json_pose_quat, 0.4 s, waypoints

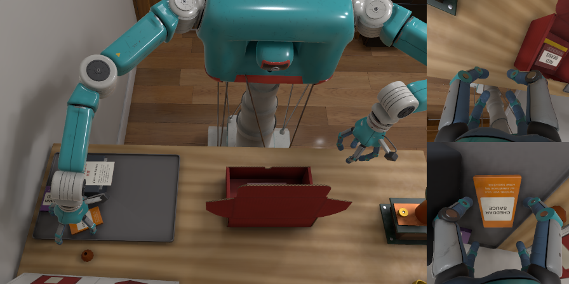R 591 -562 847, 10 -23 -97, 93 -33 17, 109, tips 0 -61 123, 61 0 123, 0 61 123, -61 0 123. L 405 212 969, 11 -22 -97, 90 -39 19, 45, tips 0 29 123, 29 0 123, 0 -29 123, -29 0 123. Base. Camera 944 -151 1899, -51 -2 -86, -3 100 0
{"right": {"position": [0.591, -0.562, 0.847], "rotation": [0.125, 0.814, 0.566, -0.027], "gripper": 0.109, "thumb": [0.000, -0.061, 0.123], "index": [0.061, 0.000, 0.123], "middle": [0.000, 0.061, 0.123], "ring": [-0.061, 0.000, 0.123]}, "left": {"position": [0.405, 0.212, 0.969], "rotation": [0.121, 0.834, 0.538, -0.014], "gripper": 0.045, "thumb": [0.000, 0.029, 0.123], "index": [0.029, 0.000, 0.123], "middle": [0.000, -0.029, 0.123], "ring": [-0.029, 0.000, 0.123]}, "base": [0.000, 0.000, 0.000]}

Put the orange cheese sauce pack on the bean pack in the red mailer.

{"right": {"position": [0.591, -0.563, 0.844], "rotation": [0.125, 0.814, 0.566, -0.030], "gripper": 0.092, "thumb": [0.000, -0.049, 0.123], "index": [0.048, 0.000, 0.124], "middle": [0.000, 0.050, 0.123], "ring": [-0.049, 0.000, 0.123]}, "left": {"position": [0.406, 0.212, 0.968], "thumb": [0.000, 0.029, 0.124], "index": [0.030, 0.000, 0.123], "middle": [0.000, -0.030, 0.123]}}
